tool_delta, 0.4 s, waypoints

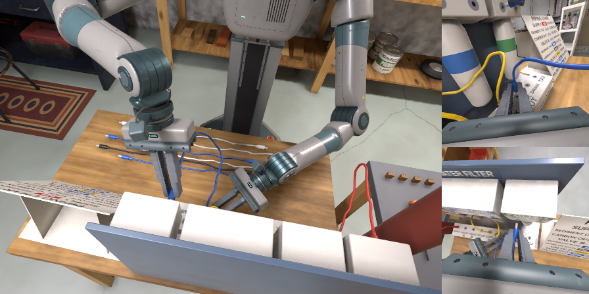R -75 516 258, 13 92 -36, -97 20 16, 13. L 5 708 268, -80 33 -50, -53 1 85, 13. Base. Camera 800, 5 80 59, 100 -6 0

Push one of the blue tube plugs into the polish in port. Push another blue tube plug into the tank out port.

R510498505500499501487 L491500505500500499487 B500500500
